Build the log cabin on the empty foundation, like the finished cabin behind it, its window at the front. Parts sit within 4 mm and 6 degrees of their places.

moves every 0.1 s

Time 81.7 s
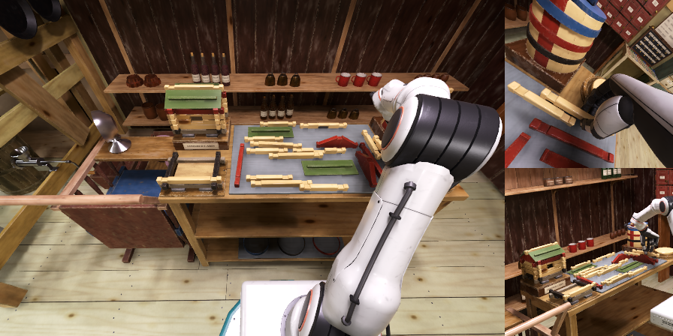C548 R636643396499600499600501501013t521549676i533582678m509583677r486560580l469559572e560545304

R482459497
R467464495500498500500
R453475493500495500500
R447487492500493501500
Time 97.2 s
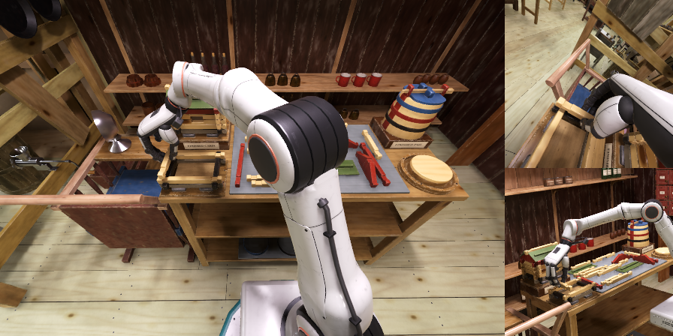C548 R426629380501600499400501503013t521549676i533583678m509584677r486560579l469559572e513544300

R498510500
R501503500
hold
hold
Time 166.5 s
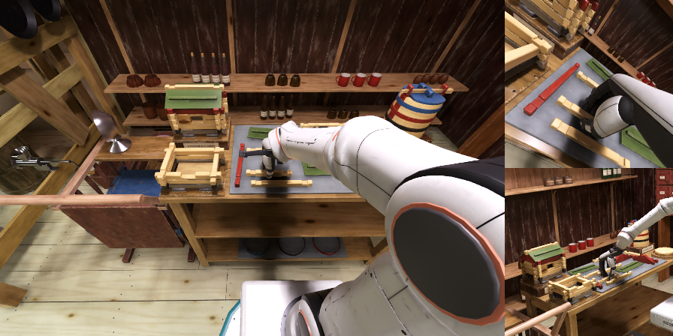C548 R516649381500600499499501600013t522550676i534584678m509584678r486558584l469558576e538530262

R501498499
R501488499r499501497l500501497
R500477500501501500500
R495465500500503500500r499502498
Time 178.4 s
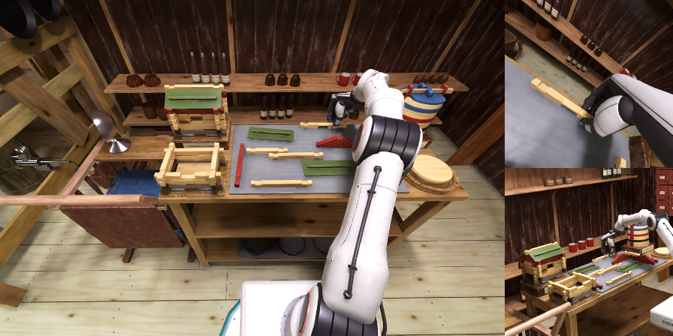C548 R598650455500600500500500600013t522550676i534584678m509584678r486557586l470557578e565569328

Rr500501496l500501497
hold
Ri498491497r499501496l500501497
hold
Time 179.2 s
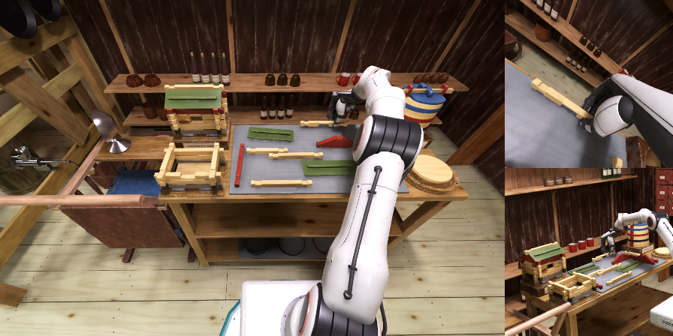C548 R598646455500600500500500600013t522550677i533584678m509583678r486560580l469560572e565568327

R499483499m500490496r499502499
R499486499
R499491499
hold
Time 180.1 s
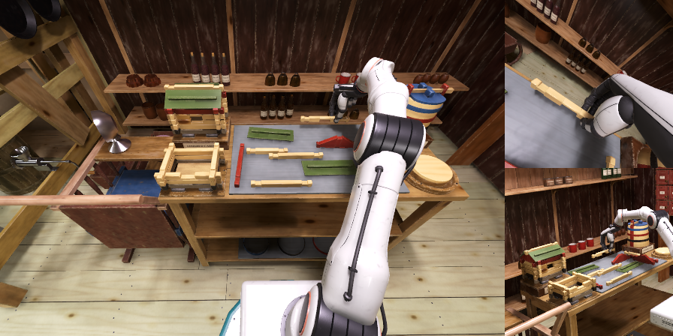C548 R596639454500600500500500600013t522550676i534584678m509584678r485561579l469560572e564566326

R476478485
R466482477
R459487472
R454490470
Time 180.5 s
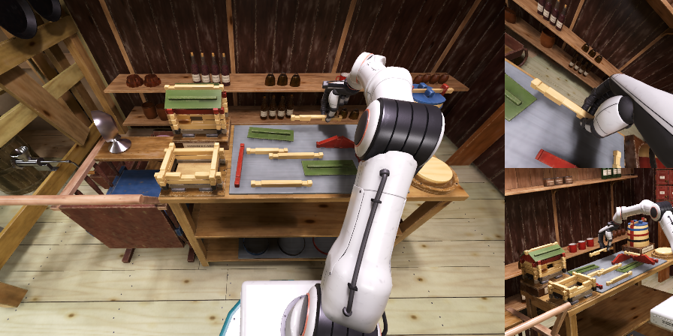C548 R581632445500600501500499600013t522550676i534584678m509584678r485561579l469560572e556553316

R455492470
R454491469
R455491469499499501500
R453492469
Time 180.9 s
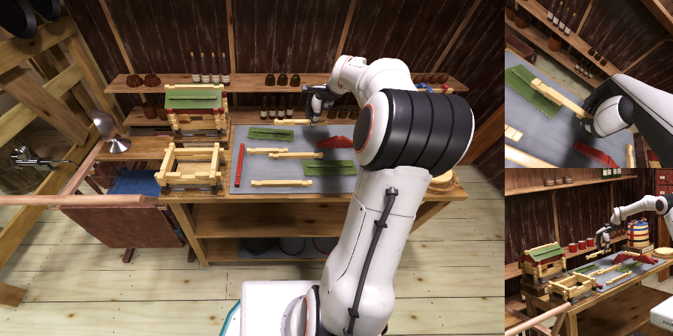C548 R561629432500600501499499600013t522550676i534584678m509584678r485561579l469560572e547541302

R454492470
R455491470
R454491470
R455492470
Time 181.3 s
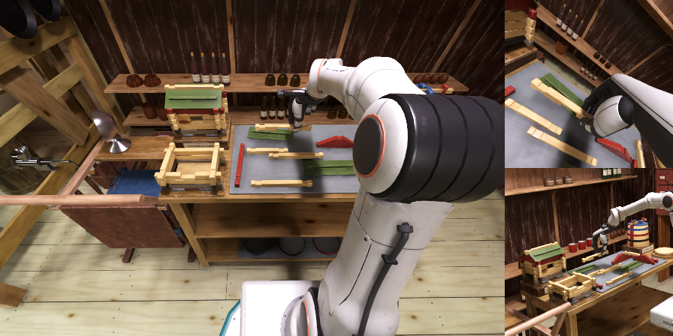C548 R541626419500600501499499600013t522550676i534584678m509584678r485561579l469560572e540535288

R455492470
R455491470499499500500
R454491470
R454491469499499501500
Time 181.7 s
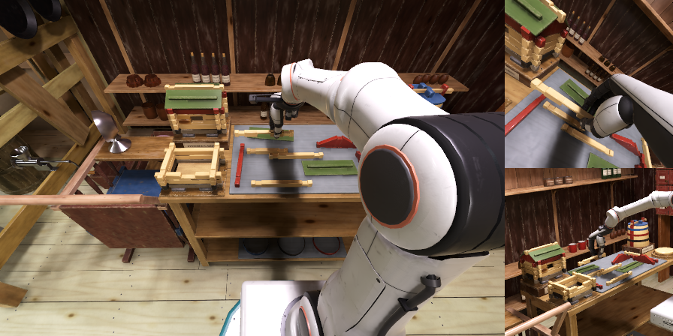C548 R521623406501600501499499600013t522550676i534584678m509584678r485561579l469560572e537531275

R455492470
R455492470
R454492469
R454491470
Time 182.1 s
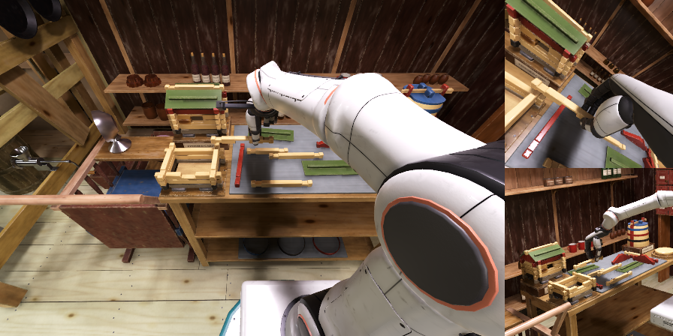C548 R501619393501600501498499600013t522550676i534584678m509584678r485561579l469560572e537530265

R455492470498499501500
R454491470
R454492470
R454492470
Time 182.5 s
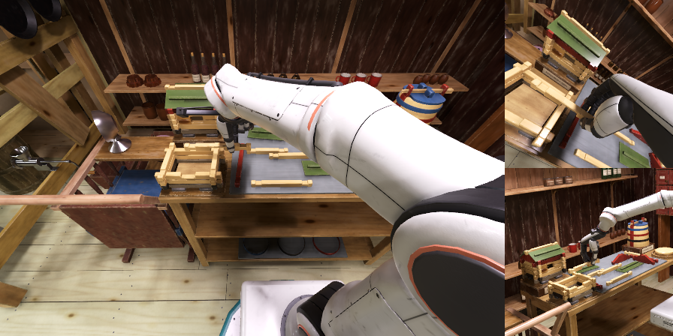C548 R483616382500600500498500600013t522550676i534584678m509584678r485561579l469560572e538530260

R455494470t500518494m499489495
R455496470
R459504473
R465513478
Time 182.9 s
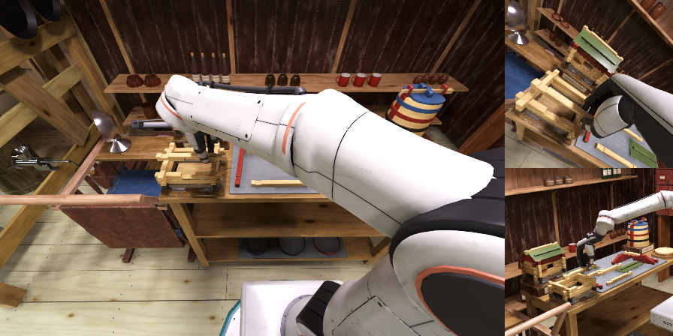C548 R462616368501600500498500600012t522550676i533584678m509583678r485561579l469560572e538530261

R479518486
R491518494
R498512498
hold
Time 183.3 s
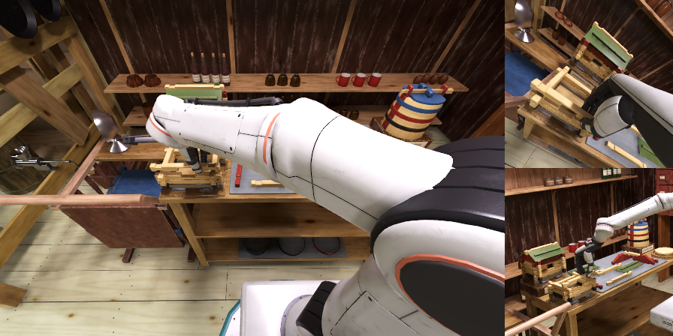C548 R458623365500600499497501600012t522550676i533584678m509583678r485561579l469560572e535530263

hold
hold
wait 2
R502499500
R503499500
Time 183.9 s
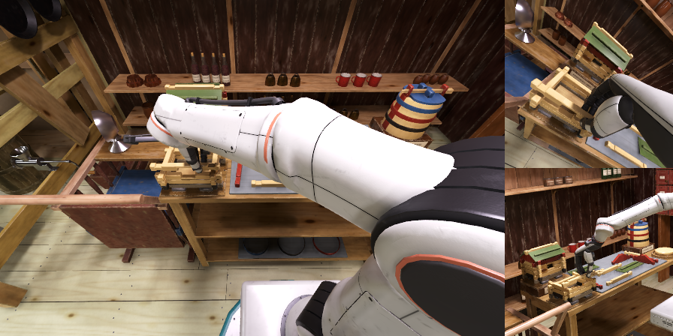C548 R458623365500600499497501600012t522550676i533584678m509583678r485561579l469560572e535530263

R502499500
hold
hold
R501503500501499500500
R501506499502499500500
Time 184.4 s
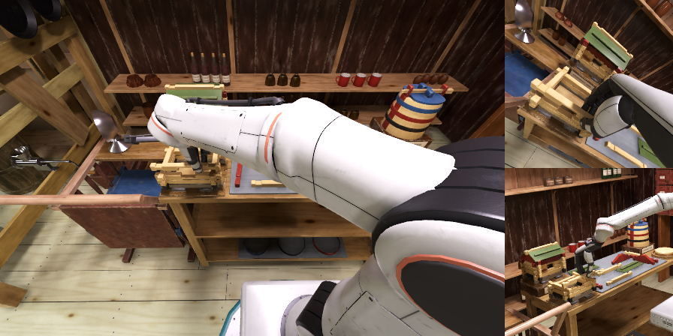C548 R458623366500600500497500600012t522550676i533584678m509583678r485561579l469560572e535530263

R501508499
R501508499
R501508500
R501507500
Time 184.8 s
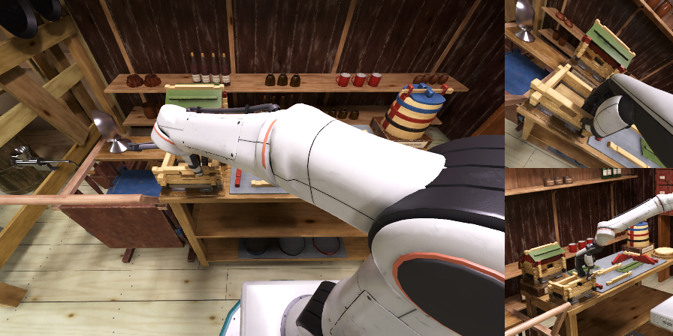C548 R458627366500600501496499600012t522550676i533584678m509583678r485561579l469560572e535530264

hold
hold
hold
R501499500500501499500t500513496i499493498m499492496
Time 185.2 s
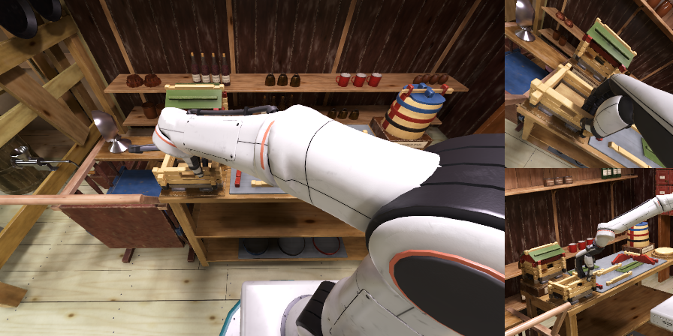C548 R458628366500600501497499600012t522550676i533584678m509583678r485561579l469560572e535530264

Rt500504499i500498499m500497499
Rt500499500i500501500m500501500
Rt500499500i500502500
Rt500499500i500502500m500502500
Rt500498500i500502500m500502500
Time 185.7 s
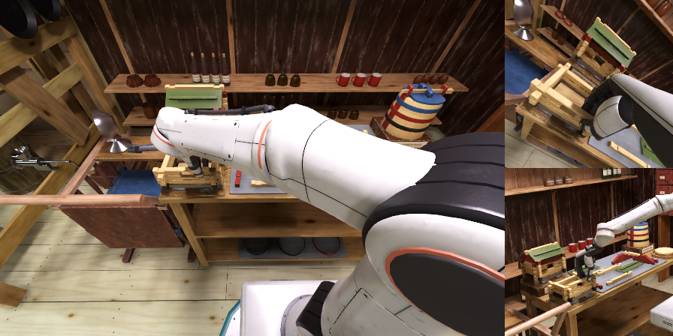C548 R458628366501600501497499600017t521547677i534586678m509585678r485561579l469560572e534530264

Rt500494500i500505500m500506500r500499502l500499502
Ri500504500r500500505
Rt500497500m500503500r500497508l501497507
R501498499i500499500r500499504l502496506
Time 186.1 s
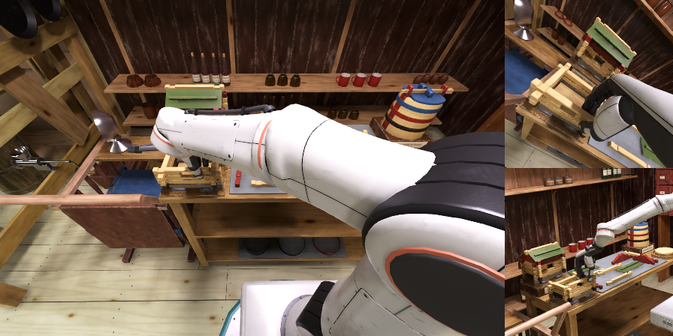C548 R458628366501600501497499600027t521542677i534590678m509591678r485561583l468559574e534530264

R501489499t500501500i500499500m500499500r501496506l501498507
R503479501r500498507l501499505
R513473505l500501504
R525473511r500500503l501500503
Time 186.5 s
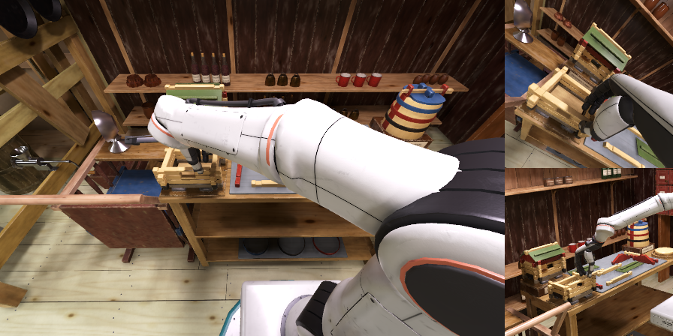C548 R461621367501600501497499600026t521543677i534590678m509590678r486557593l469555583e537530262

R536484516
R544498520
R548508521
R548510521
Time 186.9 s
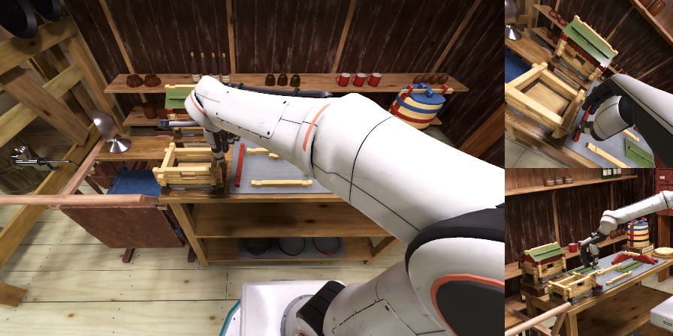C548 R478619375500600500497500600025t521543677i534590678m509590678r486557593l470555584e540530258

R547511520500501500500
R548513521
R547513521
R547512520
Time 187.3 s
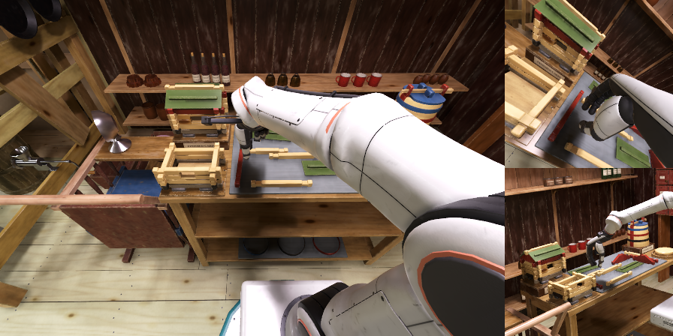C548 R498624383500600499498501600025t521543677i534590678m509590678r486557593l470555585e539530258

R548512520
R547512521
R546512521
R547512521500501499500
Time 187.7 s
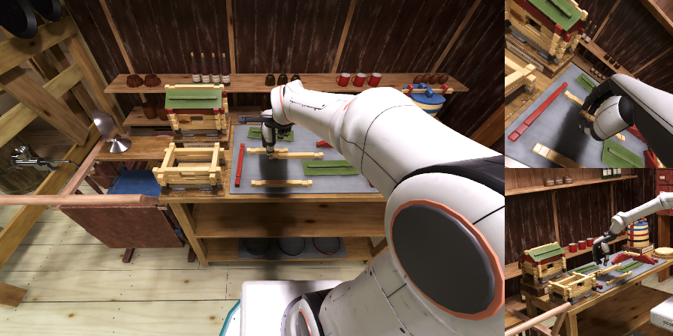C548 R516629391500600499498501600025t521543677i534590678m509590678r486557593l470555585e538530264

R547512520
R546512520
R542513518
R537512516
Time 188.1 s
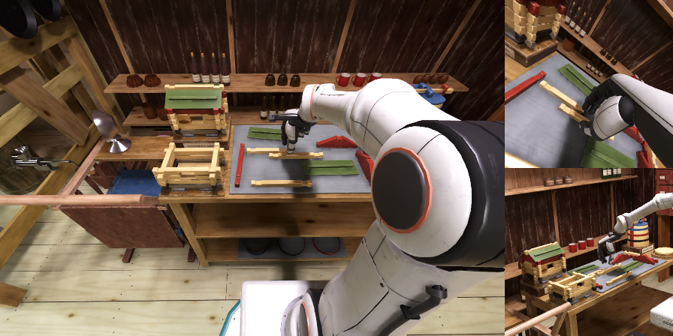C548 R538635401500600499498501600025t521543677i534590678m509590678r486557593l470555585e539531274

R527513510
R516512506
R506508502
hold
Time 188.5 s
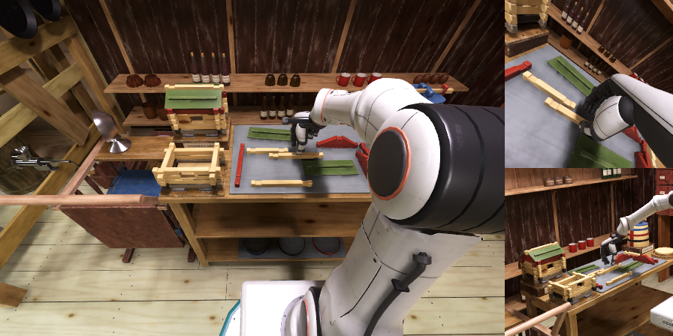C548 R546640405500600499498501600025t521543677i534590678m509590678r486557593l470555585e540532279

R500499499
R500499499500500500500
hold
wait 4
R499499499
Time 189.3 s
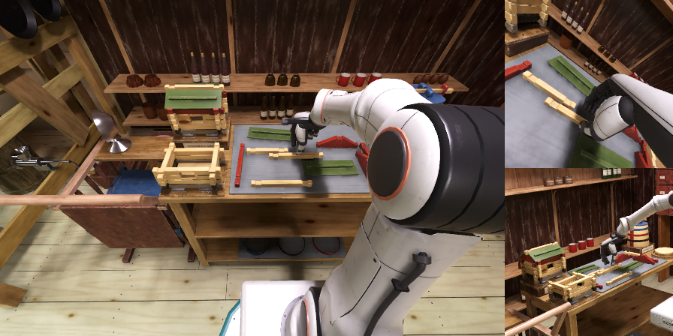C548 R546640405500600499498501600025t521543677i534590678m509590678r486557593l470555585e540532279

hold
hold
hold
R500506499
R501513499
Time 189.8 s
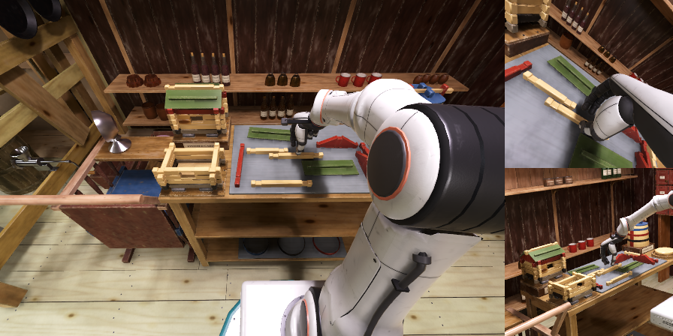C548 R546641405500600499498501600025t521543677i534590678m509590678r486557593l470555585e540532280

R501516499
R500514499
R500512499
R500511499
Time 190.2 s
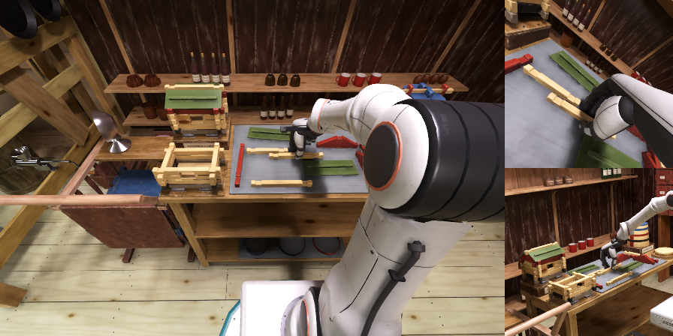C548 R546648404500600499498501600025t521543677i534590678m509590678r486557593l470555585e541533282

R501507499
hold
hold
Rt500503500i500498500m500497500
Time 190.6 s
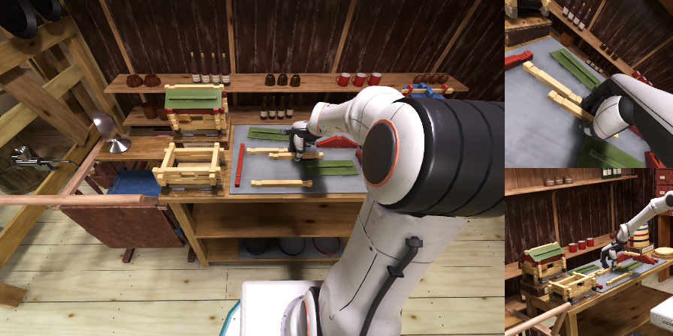C548 R546650404500600499498501600025t521543677i534590678m509590678r486557593l470555585e541533283

Rt500506500i500496500m500495500
Ri500496500m500494500
Rt500505500i500496500m500494500
Rt500501500i500496501m500499500
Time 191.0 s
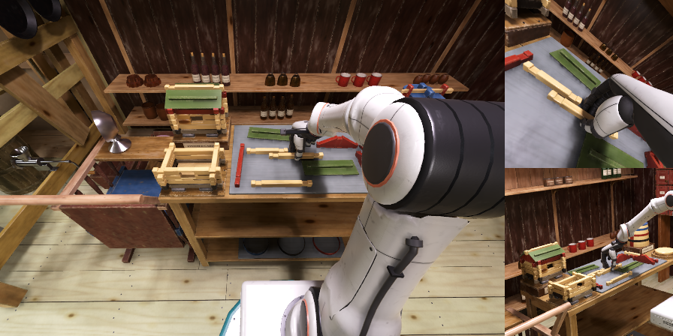C548 R546650404500600499498501600016t521548677i534585678m509584679r486557593l470555585e541533283

Ri500495500
Rt500506498i500499499m500496498
Rt501514496i499496498m499493497r500501497l500501497
Rt502520494i498494497m499490496r500500496l501500496
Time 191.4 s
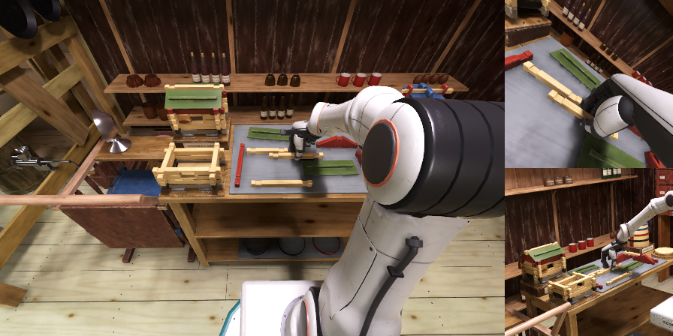C548 R546650404500600499498501600014t522549677i534584678m509584678r486557592l470556583e541533283

Rt502520494i498491497m499490496r500500496l501501496
Rr500500496l501501496
Rr500500496
Rr500501496l500501497
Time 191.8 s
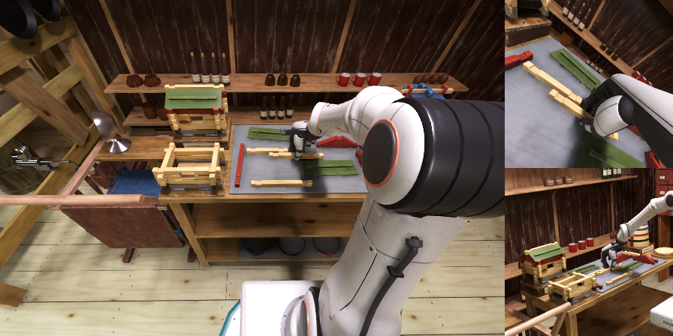C548 R546650404500600499498501600013t522550677i533584678m509583678r486557587l470557578e541533283

Rr500501496l500501497
hold
Rt501519494r499501496l500501497
hold
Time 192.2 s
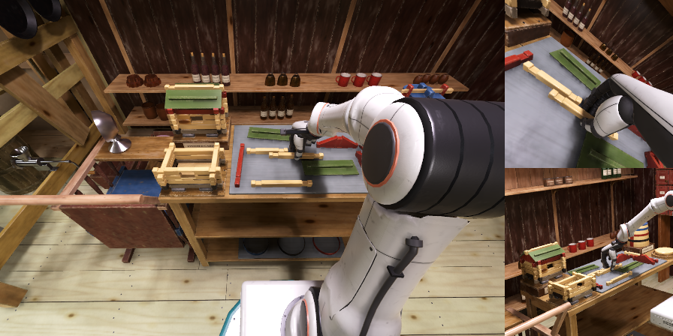C548 R546650404500600499498501600013t522550677i533584678m509583678r486558582l469558574e541533283

R500498499
R500489499r500502498l500501498
R500478499
R497466498
